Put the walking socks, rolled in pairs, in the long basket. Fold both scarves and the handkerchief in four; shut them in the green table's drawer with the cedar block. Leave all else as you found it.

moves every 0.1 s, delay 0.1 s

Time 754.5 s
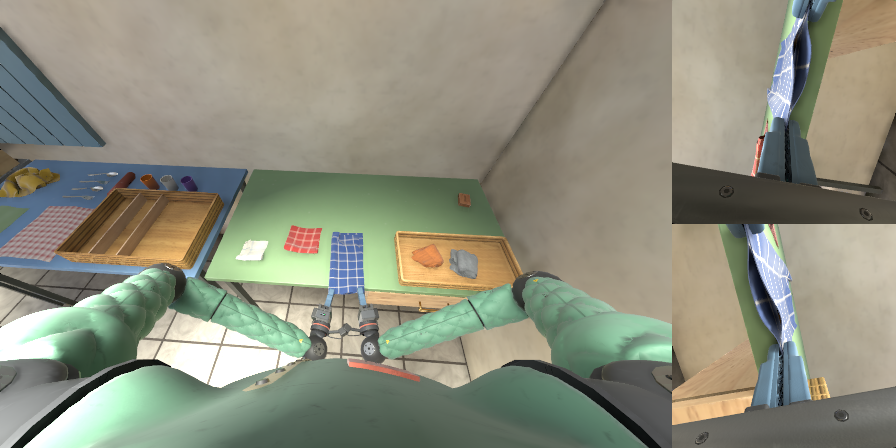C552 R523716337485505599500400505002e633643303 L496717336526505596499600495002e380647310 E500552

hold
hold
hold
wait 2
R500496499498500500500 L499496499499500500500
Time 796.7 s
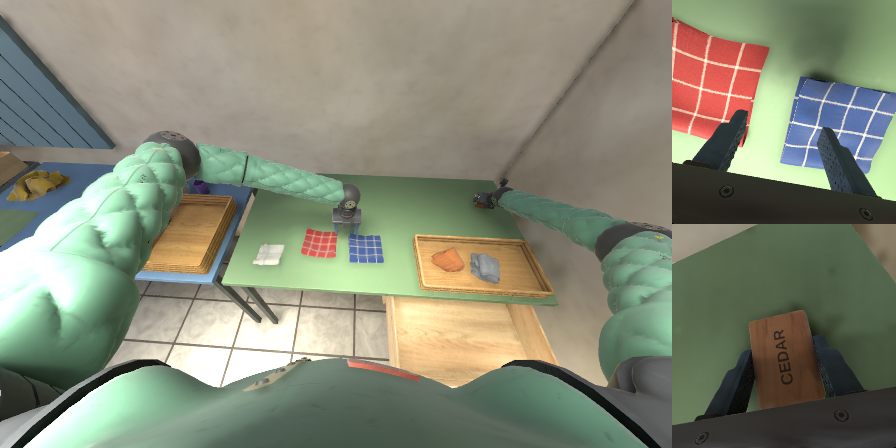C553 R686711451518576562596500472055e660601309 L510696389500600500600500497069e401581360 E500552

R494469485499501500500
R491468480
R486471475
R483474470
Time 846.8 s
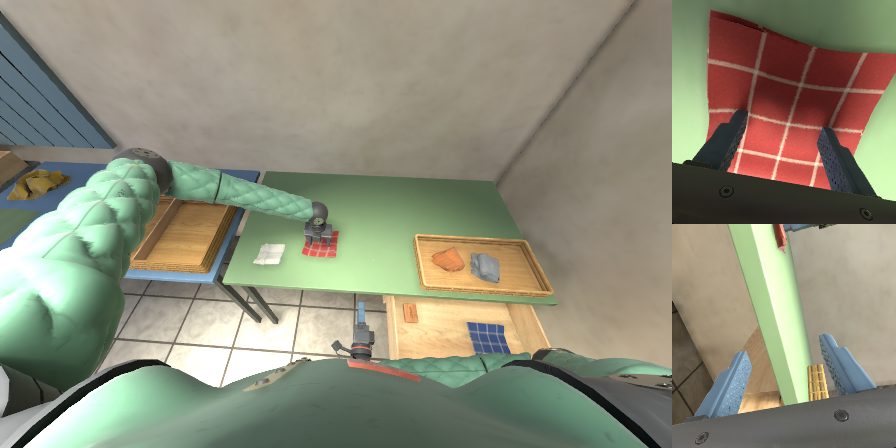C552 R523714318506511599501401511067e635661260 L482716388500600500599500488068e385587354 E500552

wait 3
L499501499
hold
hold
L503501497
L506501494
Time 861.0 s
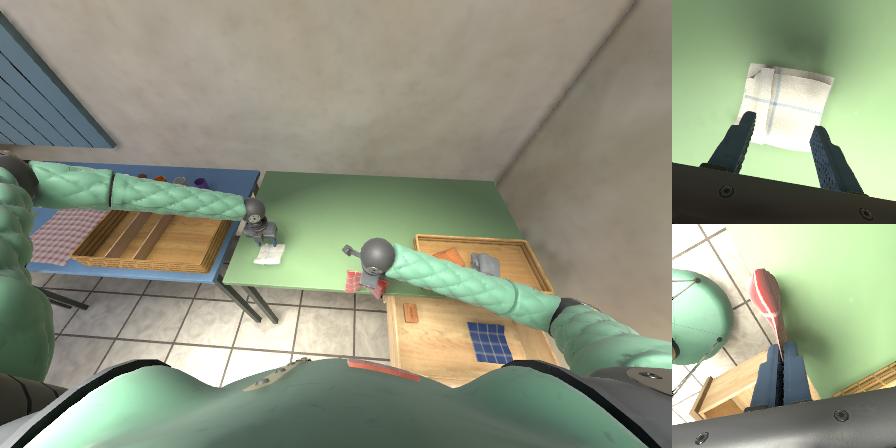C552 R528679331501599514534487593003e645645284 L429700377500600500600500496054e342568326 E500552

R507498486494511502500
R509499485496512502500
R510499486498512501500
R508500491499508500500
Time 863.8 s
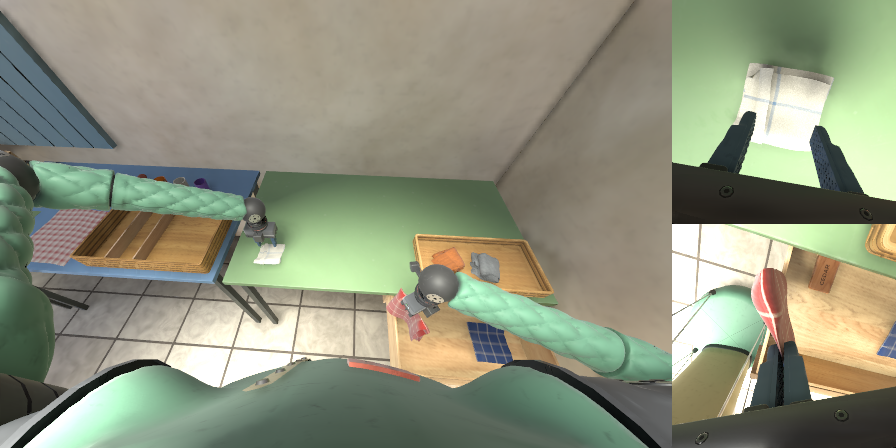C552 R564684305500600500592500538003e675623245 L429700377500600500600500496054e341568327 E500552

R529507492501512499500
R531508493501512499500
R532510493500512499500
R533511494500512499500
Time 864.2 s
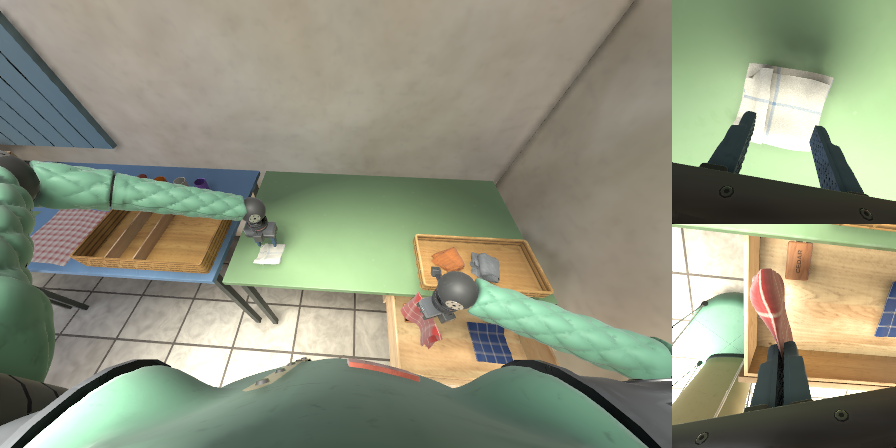C552 R577688303501600501598498521003e683610239 L429700377500600500600500496054e341568327 E500552

R532512494500512499500
R533512495500512499500
R532513495501511499500
R531512496501511499500
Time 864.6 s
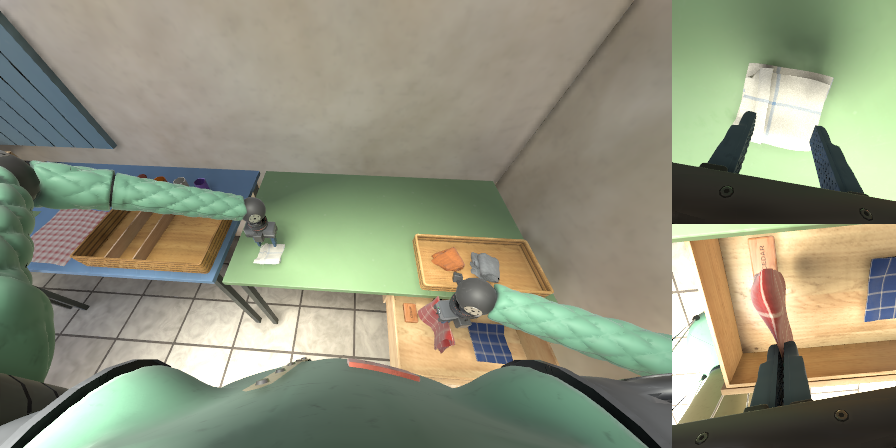C552 R589693301503600500600497506003e687599236 L428700377500600500600500496054e341568327 E500552

R531513495500509498500
R529513496500506498500
R529514497500503497500
R529514497500501496500
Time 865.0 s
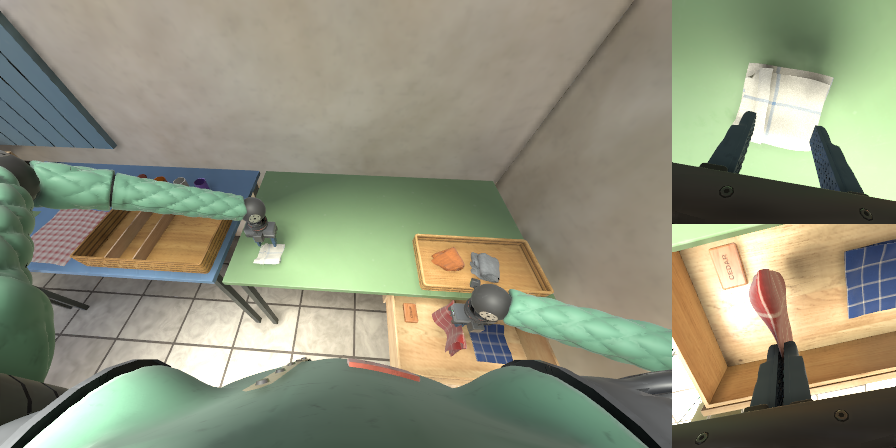C552 R604700300506600500600494494003e691585235 L428700377500600500600500496054e341568327 E500552

R529515497500500495500
R529516496500500496500
R528517496500500496500
R527517497500500496500
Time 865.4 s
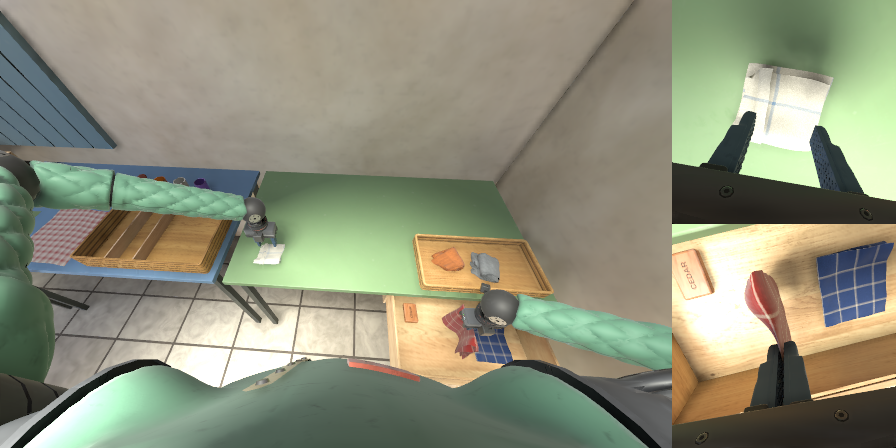C552 R617707299511599500599489494003e692581235 L428700377500600500600500496054e341568327 E500552

R526516498500500496500
R523514498500500496500
R517512498
R511508499500500498500
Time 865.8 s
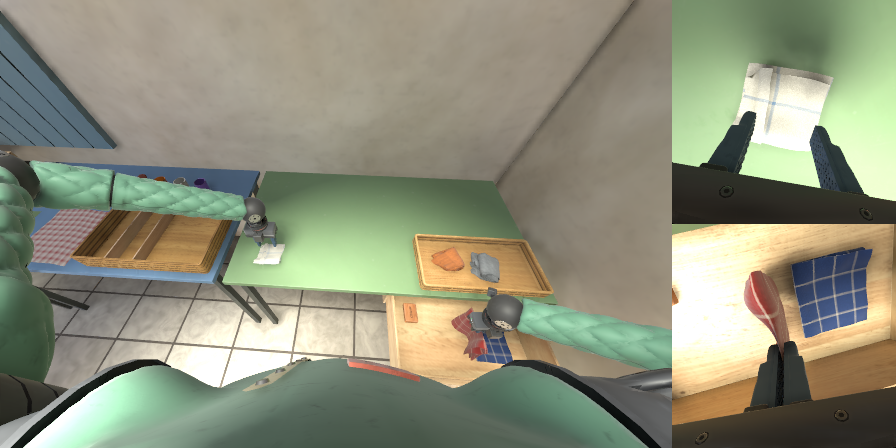C552 R626714298516599500599484494003e692581234 L428700377500600500600500496054e341568327 E500552

R506503499
hold
hold
hold
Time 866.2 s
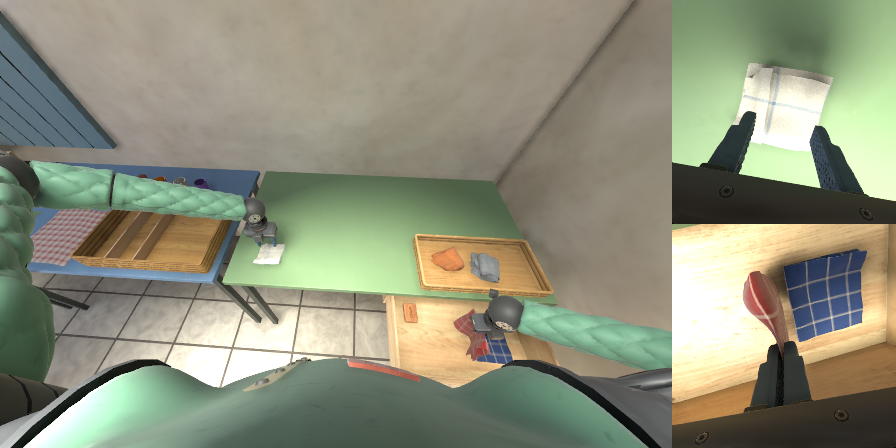C552 R628716298517599500598483494003e692581234 L428700377500600500600500496054e341568327 E500552

hold
hold
R498498500
hold
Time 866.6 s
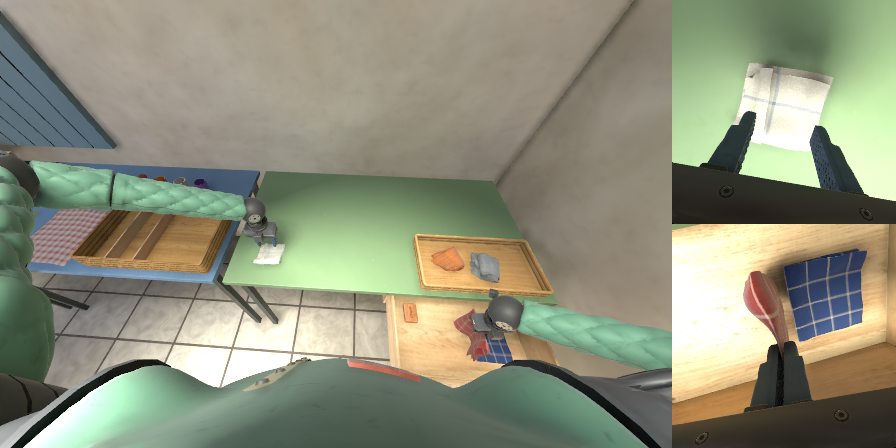C552 R628716298517599500598483494003e692582234 L428700377500600500600500496054e341568327 E500552

hold
hold
hold
hold
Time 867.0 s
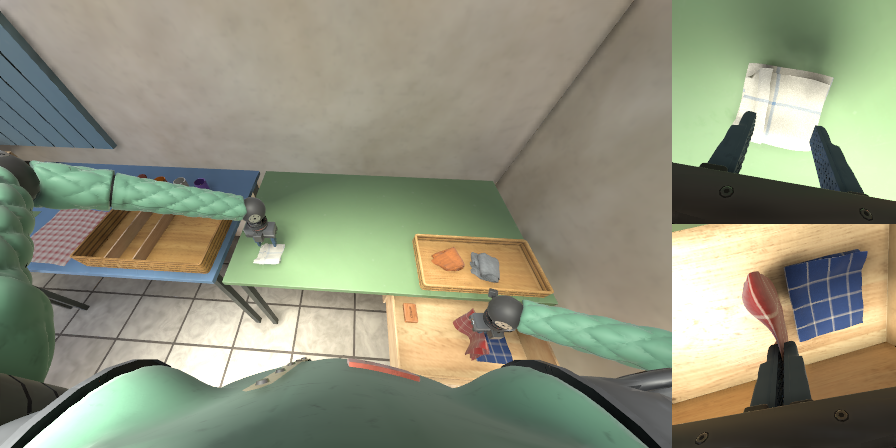C552 R628716298517599500598483494003e692582234 L428700377500600500600500496054e341568327 E500552

hold
hold
R505498499500500499500
R511499498500500498500
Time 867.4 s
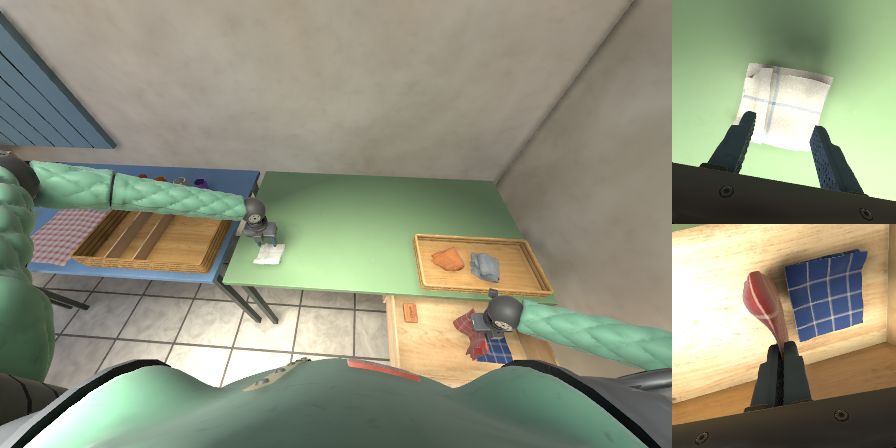C552 R628716298517599500598483494003e692582234 L428700377500600500600500496054e341568327 E500552

R516500498500501498500
R520501497500501497500
R521502497500500496500
R519503497500500496500
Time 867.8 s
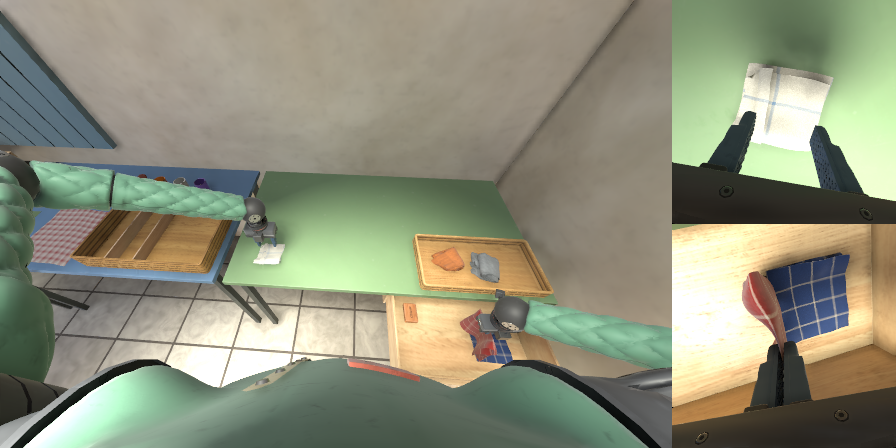C552 R636716298521598499598479494003e693578235 L428700377500600500600500496054e341568327 E500552

R516504498499500496500
R513506498499500495500
R508507499500500495500
R504508499500500496500
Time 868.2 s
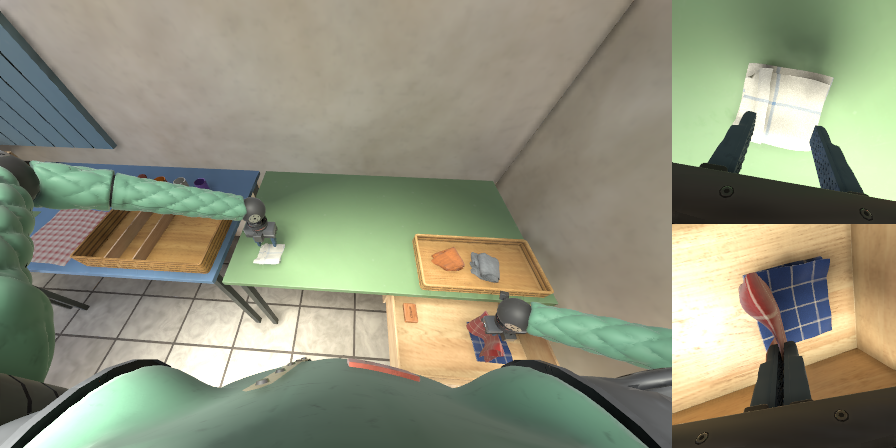C552 R643720297528596498596472494003e693580234 L428700377500600500600500496054e341568327 E500552

R499510499500500495500
R495511499500500493500
R492511499500500493500
R489510499500500494500
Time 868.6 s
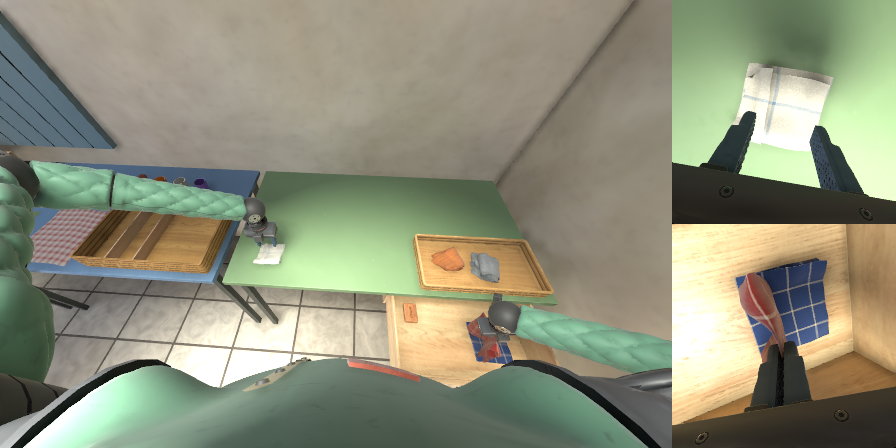C552 R641725297535594498593465494003e690590232 L428700377500600500600500496054e341568327 E500552

R487508500500500495500
R485507501500500496500
R485506500500500496500
R484507500500500496500
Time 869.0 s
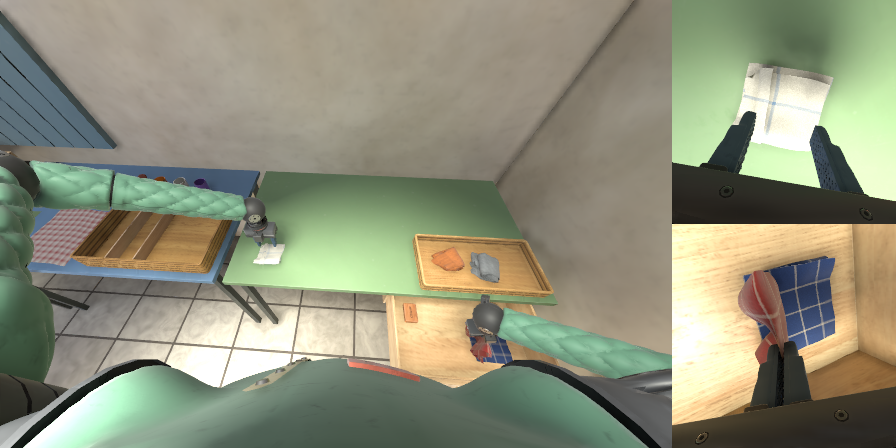C552 R637728298540591498591459494003e687599231 L428700377500600500600500496054e341568327 E500552

R485507500500500497500
R485508500500500497500
R486509500500500497500
R486509500500500497500
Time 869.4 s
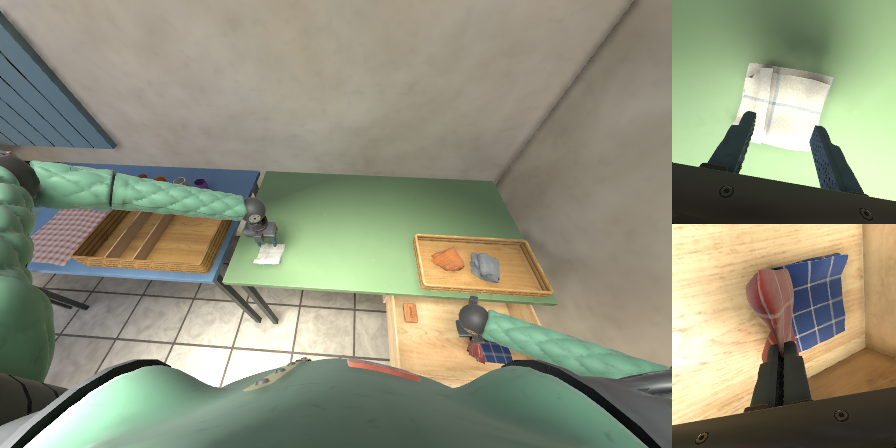C552 R630732298545589498589455495003e683609229 L428700377500600500600500496054e341568327 E500552

R487509500500500497500
R488510499500500497500
R487510500500500497500
R487510500500500497500
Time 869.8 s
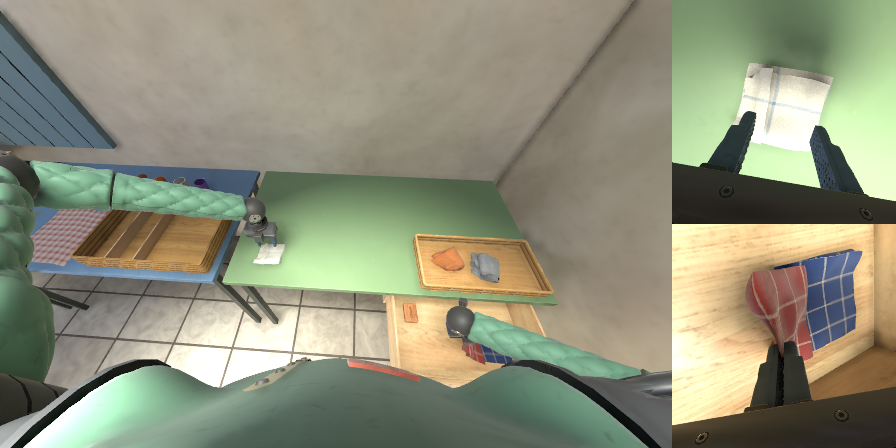C552 R625738298549587497587451495003e676621229 L428700377500600500600500496054e341568327 E500552

R488510500500500497500
R488511499500500497500
R488510500500500497500
R488510500500500497500
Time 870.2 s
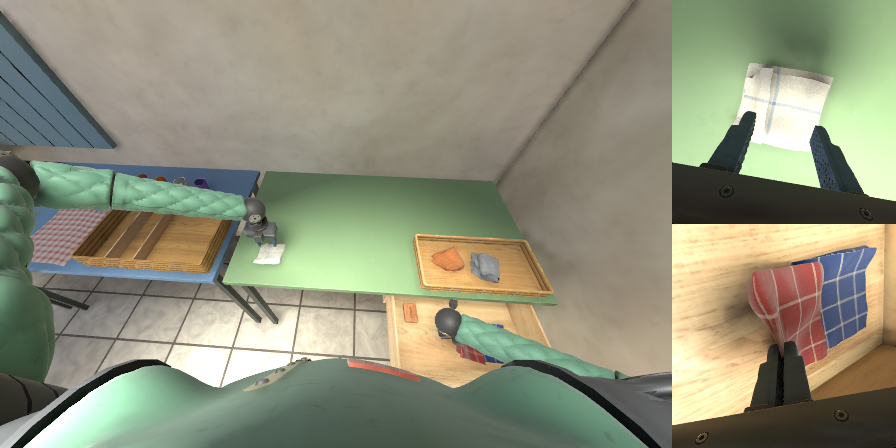C552 R620743298553585497585447495003e671629229 L429700377500600500600500496054e341568327 E500552

R488510501500500497500
R487510500500500497500e486518507
R487510499500500498500
R488510500500500498500
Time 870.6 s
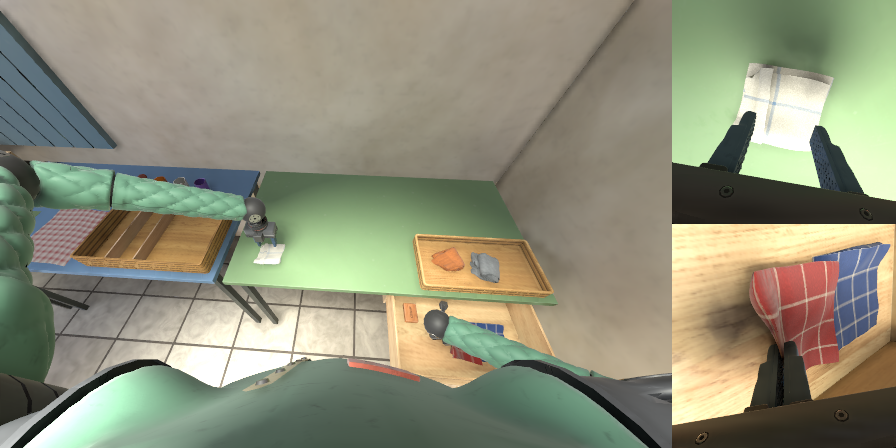C552 R615748299556583497583444495003e666636230 L429700377500600500600500496054e341568327 E500552

R487510500500500497500
R487509500500500497500
R485507500500500497500
R486506500
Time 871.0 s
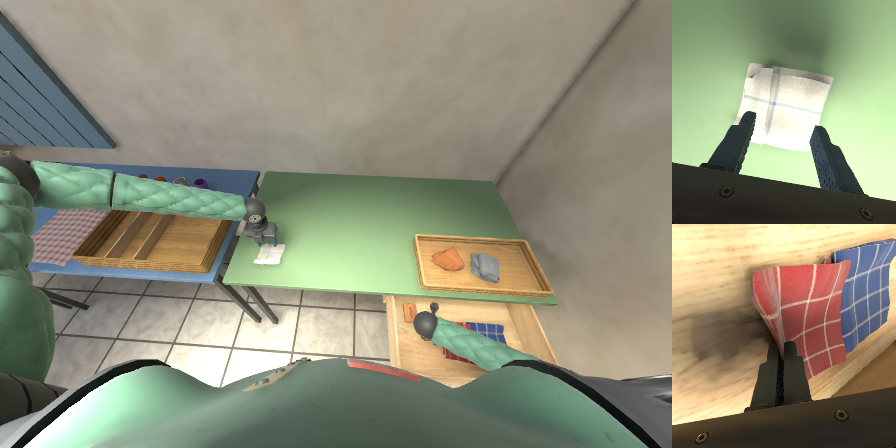C552 R609752299559580497580441495003e660644231 L429700377500600500600500496054e341568327 E500552

R486505500500500498500
R487504500500500498500
R489503500
R493502499500500499500
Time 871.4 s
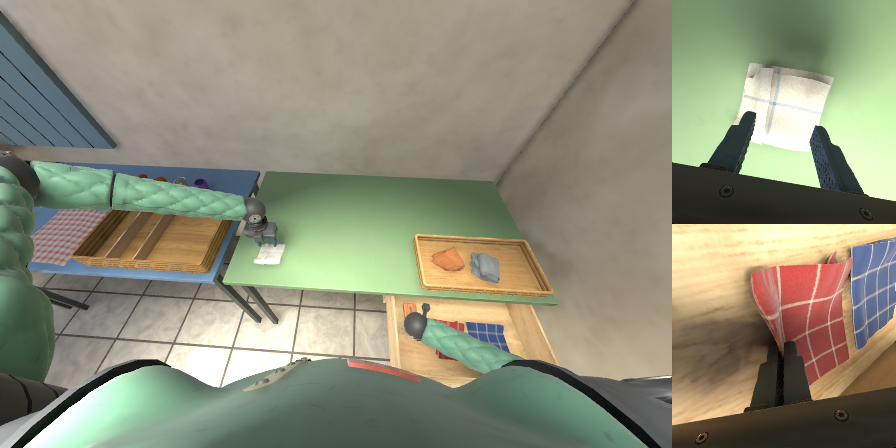C552 R604754300561579497579439495003e656648232 L429700377500600500600500496054e341568327 E500552

hold
hold
R500499500
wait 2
R498500499500500497500
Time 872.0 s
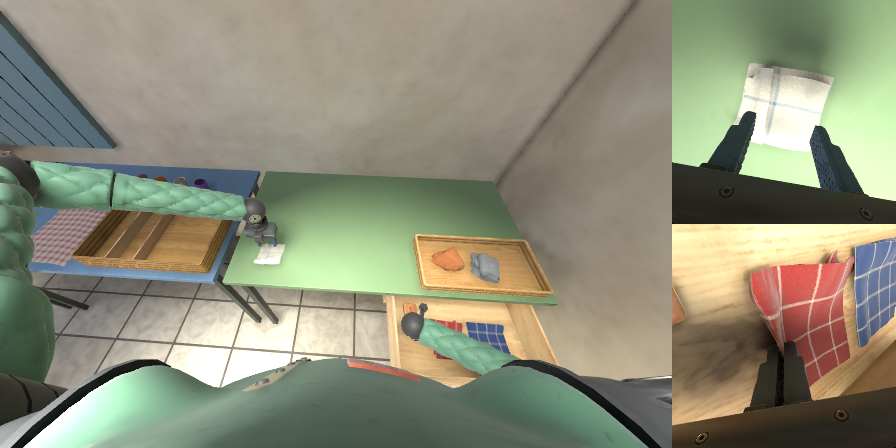C552 R603754300562579496578438495003e654649232 L429700377500600500600500496054e341568327 E500552

R496501500500500493510
R497500500500500494504
R500498500500500496504
R502497500
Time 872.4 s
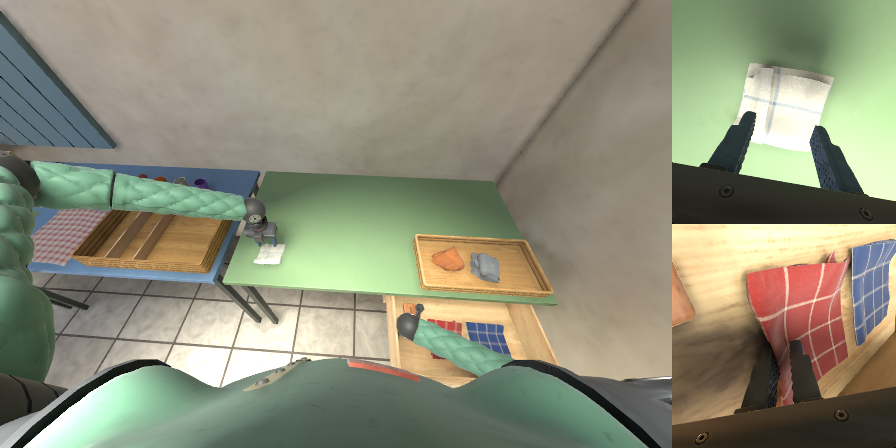C552 R602755300567574496574433496013e651652234 L429700377500600500600500496054e342568327 E500552

R502497499500500500510
R503496499
R503496499500500500505
R500496499
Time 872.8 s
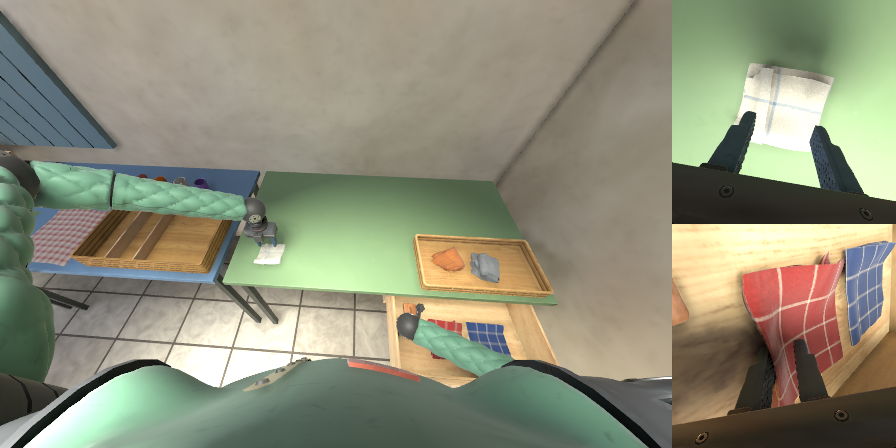C552 R603754300568573496573432496020e651652233 L429700377500600500600500496054e342568327 E500552

R497496499500500501500
R492496500
R488495500500500502503
R488494500500500504500
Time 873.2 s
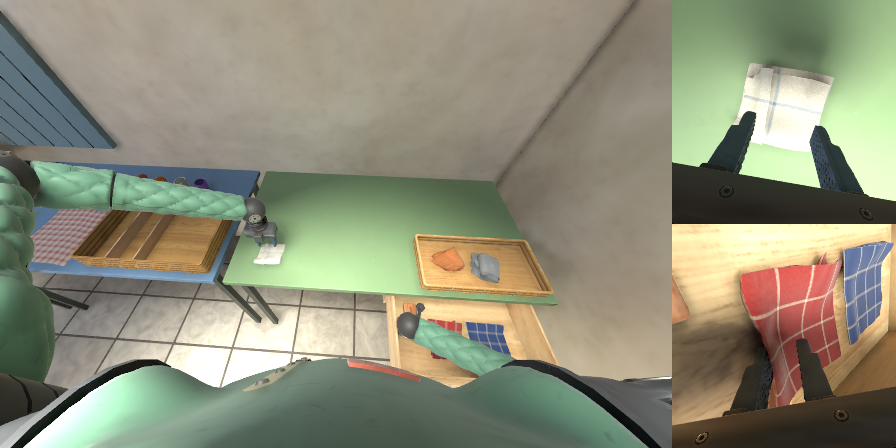C552 R600753300567574496574433496028e651652233 L429700377500600500600500496054e341568327 E500552

R492494500501500507500
R495492500501500508500e509492501
R496490499501500509500
R497488500500500509500
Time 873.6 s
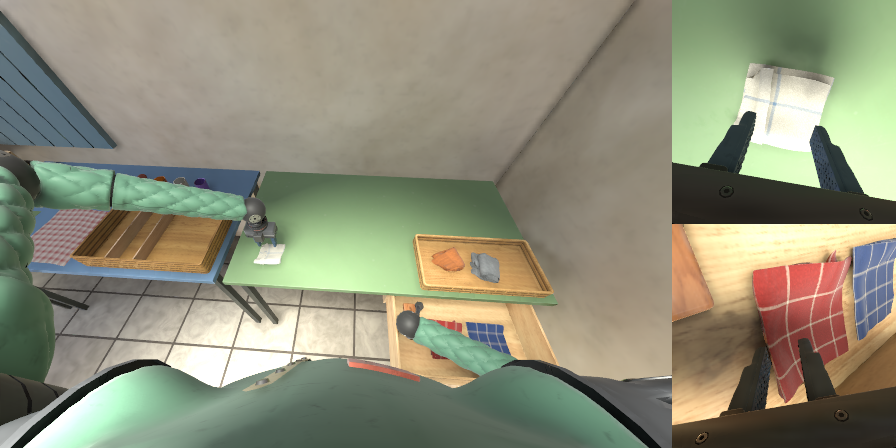C552 R597750300559580497580440495028e655649232 L429700377500600500600500496054e342568327 E500552

R497488499500500508500
R498492499501500505500
R500496499
hold
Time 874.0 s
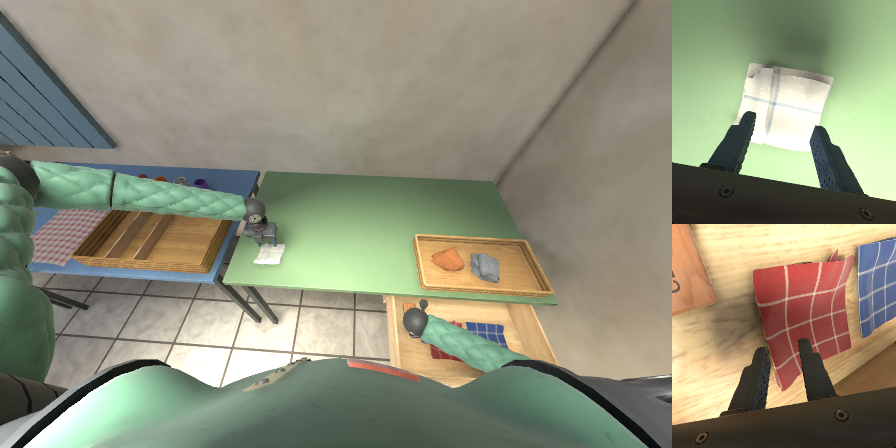C552 R596746300551586497586449495028e658645231 L429700377500600500600500496054e341568327 E500552

R500499500
hold
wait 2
R501500499
hold
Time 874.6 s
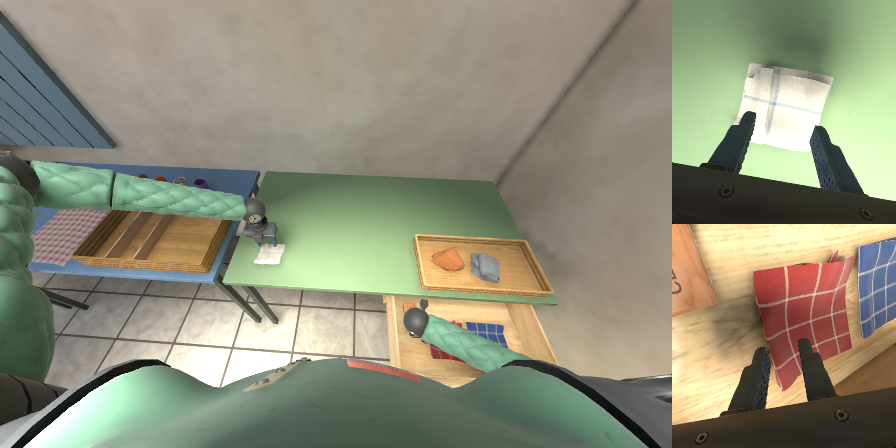C552 R596746300551586497586449495028e658645231 L429700377500600500600500496054e341568327 E500552

hold
hold
R499493500500500502503 L500499499
R499486500500500505505
R498479499500500508500 L500500499
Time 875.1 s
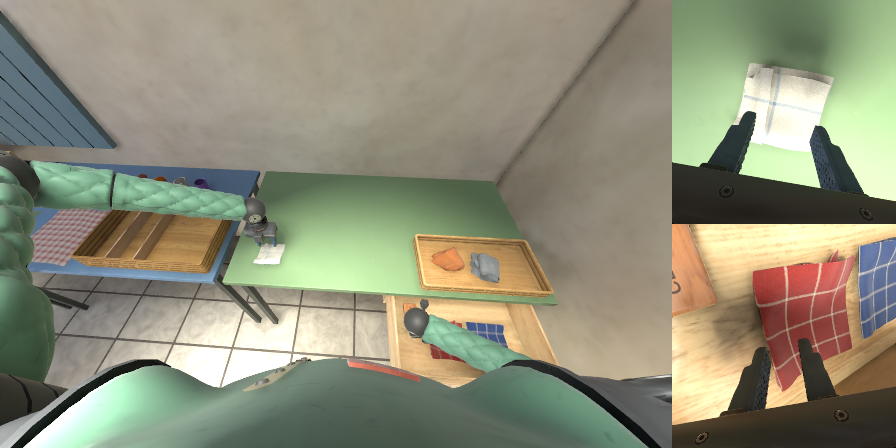C552 R596744300549587497587450495028e660644231 L429700377500600500600500496054e341568327 E500552

R497475499500500511508 L501501499
R496471499501500513500 L501501499
R496470499501500514500 L501501499
R495471499501500515500 L501501499
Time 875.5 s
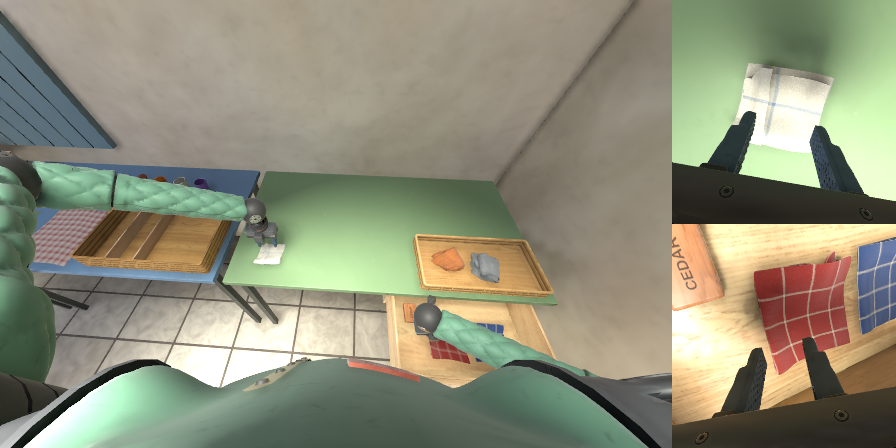C552 R594734300535594498594465495036e668633228 L429701377500600500600500496054e342569327 E500552

R495473500501500514505 L500502499
R495476500502498511500 L500502499
R494478501504495508500 L500502499
R493479502506492505500 L500501499
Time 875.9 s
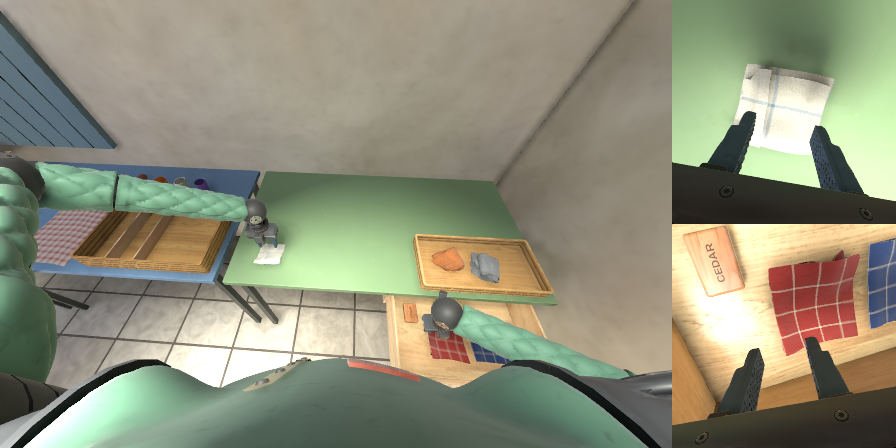C552 R592723301517599501599483496041e676622227 L429702378500600500600500496054e342570328 E500552

R492480502508489502504 L500501499
R491481502509489500500e506490504 L500501499
R489481502509489499503 L499501498
R486481503509488499500 L499502498
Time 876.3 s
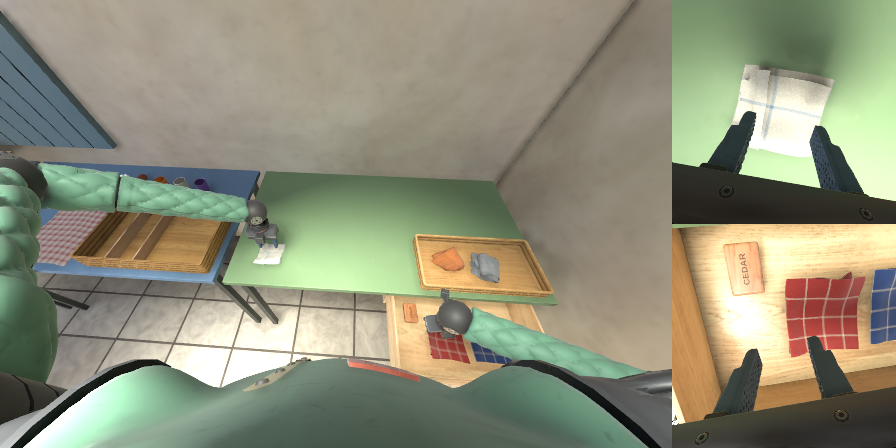C552 R589715302513598514599486509048e679616228 L429703378500600500600500496054e342570328 E500552

R485483502509488500500 L499502499
R485484503509489500500 L500501499
R484486503509489500505 L500501499e505500505
R482488503509489500500 L500501499
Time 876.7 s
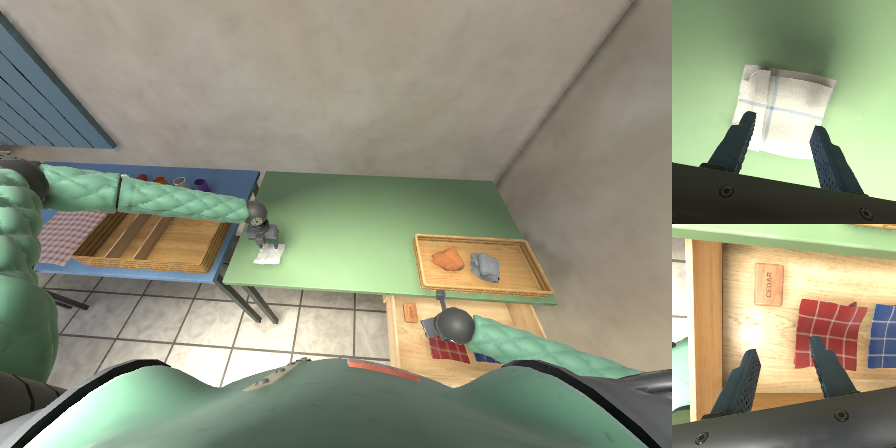C552 R583708303510595529596483524053e680615227 L429704377500600500600500496054e343571328 E500552

R482490503509489500500 L499501500
R482493503509489499500 L499502499
R482495503509489498503 L499502499
R482496503510490496500 L500501499
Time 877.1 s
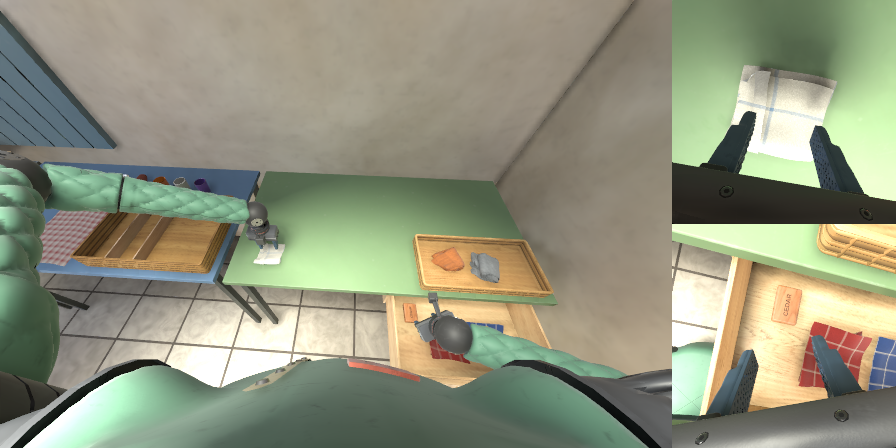C552 R575705305505590542590478537056e678618226 L429705377500600500600500496054e343571329 E500552

R482497504510491494500 L500501499
R480498505510492493500 L500501499
R480498506509493493500 L499501499
R487498503506496495500
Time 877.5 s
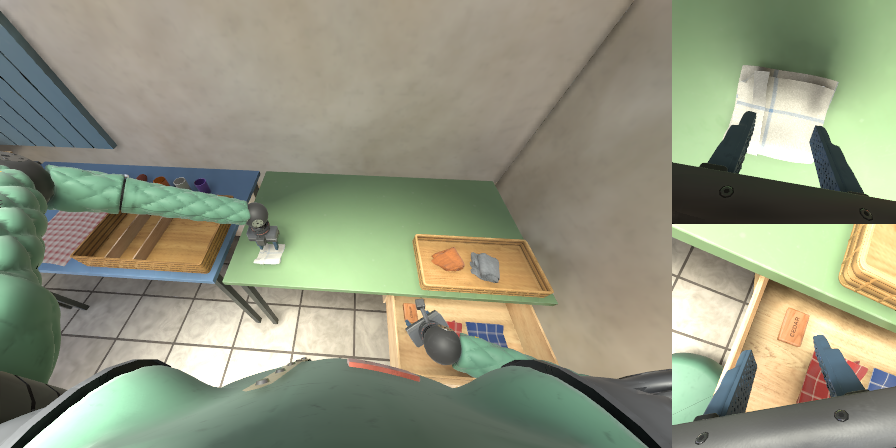C552 R567704307506583556582465544056e672627224 L429706378500600500600500496054e344572329 E500552

hold
L500499499
R500499499
hold
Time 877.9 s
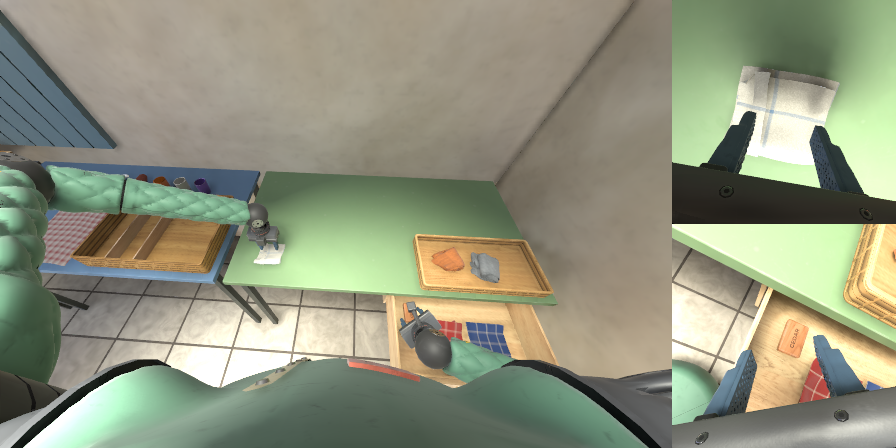C552 R565704308507581559580460545056e671629223 L429707378500600500600500496054e344572329 E500552

hold
L499499499
hold
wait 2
R490499502504496497500 L500500499501500500500
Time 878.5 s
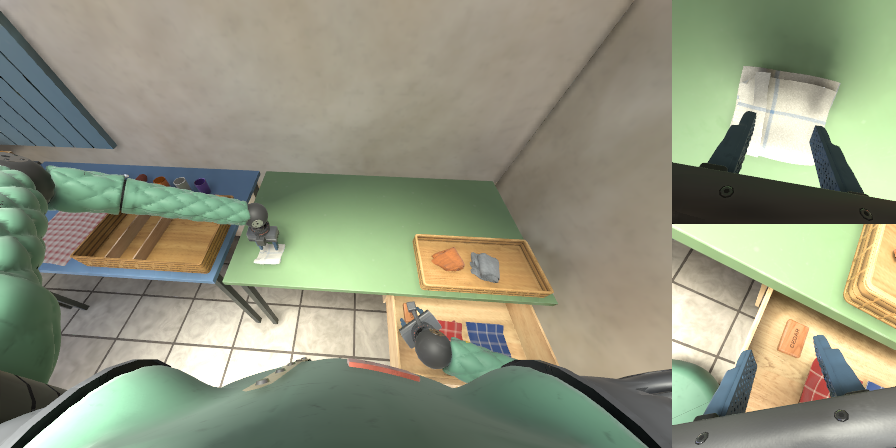C552 R565704308507581559580461545056e671629223 L429707378500600500600500496054e344572329 E500552

R480499505507493494503e485521505 L501501499
R476498507509492492500 L501501499
R475497508510492492500 L500502499
R475497507510492492500 L499502499
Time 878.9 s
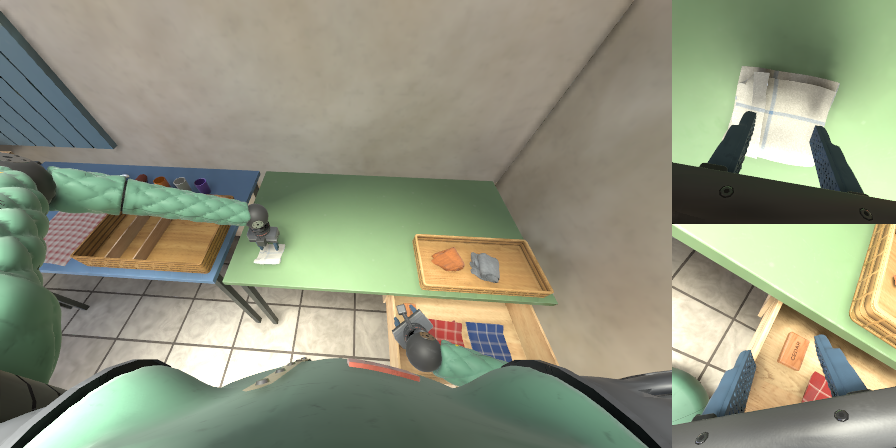C552 R557703311508574567572449548059e664638224 L429708378500600501600500496054e344573329 E500552

R476498507510492492500 L500502499
R478497506509492493500 L500501499
R478497506509492493500 L500502499
R479497505510492492503 L500502499
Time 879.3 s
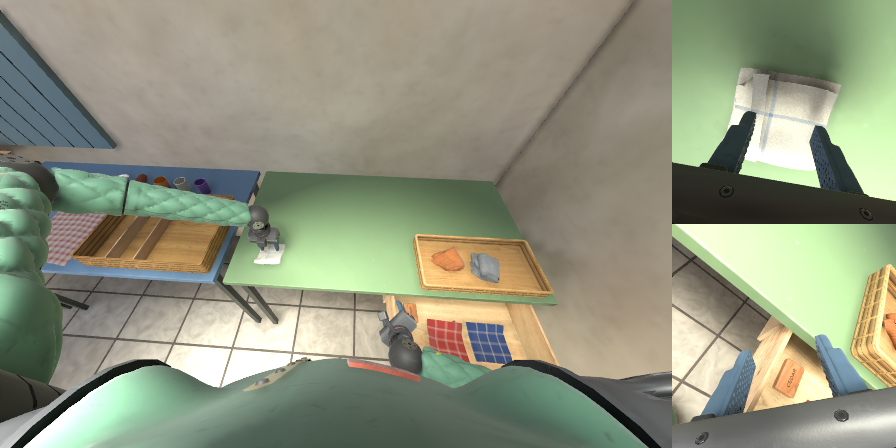C552 R547703314507563578559435547059e657646224 L429709378500600500600500496054e345574329 E500552

R481497504510492492500e487514508 L501502499
R483499503509494491500e487514508 L500502499
R484500503509496491505 L500502499
R485501502509496490500 L500502499
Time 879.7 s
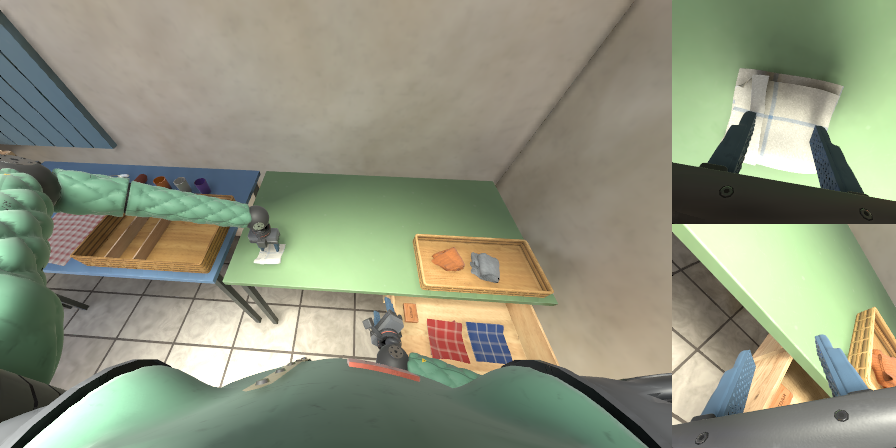C552 R539702316506550586546422543060e650652226 L429710378500600500600500496054e345574329 E500552

R486503501509496490500 L500502499
R487505502509497490500 L501502499
R486507502509497489500 L501502499
R487509501509496489500 L501502499
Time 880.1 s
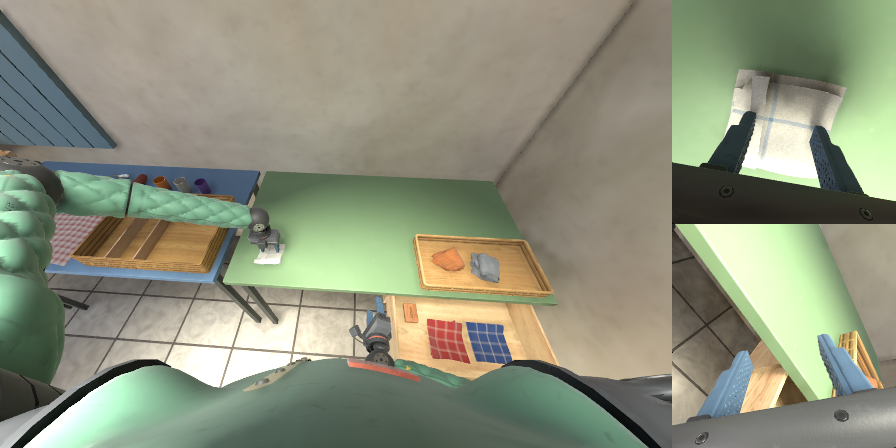C552 R533704317508537592531411533064e644658227 L429712378500600500600500496054e346575330 E500552

R488511501509496489503 L501502499
R489511501509496490500 L501502499
R489512501509496490500 L501503499
R491511500508497491500e488509510 L501503499
